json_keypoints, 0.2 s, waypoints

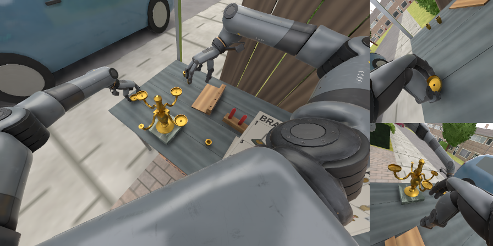R 513 -265 208, -20 23 -95, 23 96 19, 67, tips 17 5 124, 27 88 125, 6 89 125, -13 40 67. L 712 53 31, 0 1 -100, -49 87 0, 44, tips 16 -12 124, 26 -72 125, 6 -73 125, -13 -40 59. Base. Head -23 59. Camera 113 -27 590, 47 -20 -86, -39 -92 0
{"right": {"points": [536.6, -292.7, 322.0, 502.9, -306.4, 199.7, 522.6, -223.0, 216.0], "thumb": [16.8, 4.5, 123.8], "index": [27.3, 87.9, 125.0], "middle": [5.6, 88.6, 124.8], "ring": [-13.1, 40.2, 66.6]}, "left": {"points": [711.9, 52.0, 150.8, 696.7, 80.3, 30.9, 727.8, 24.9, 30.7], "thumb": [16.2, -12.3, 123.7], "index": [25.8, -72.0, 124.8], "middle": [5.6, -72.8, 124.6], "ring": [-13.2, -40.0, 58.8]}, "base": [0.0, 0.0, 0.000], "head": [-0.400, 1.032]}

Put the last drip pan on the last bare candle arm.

{"right": {"points": [536.3, -292.5, 322.2, 502.7, -306.2, 199.8, 522.3, -222.9, 216.1], "thumb": [16.8, 4.6, 123.8], "index": [27.2, 88.1, 125.0], "middle": [5.6, 88.1, 124.8], "ring": [-13.1, 40.2, 66.7]}, "left": {"points": [720.0, 88.7, 177.6, 710.3, 111.6, 57.6, 730.4, 67.0, 57.5], "thumb": [16.9, -24.3, 122.6], "index": [24.9, -65.7, 123.8], "middle": [5.6, -66.2, 122.7], "ring": [-13.2, -41.0, 57.8]}}
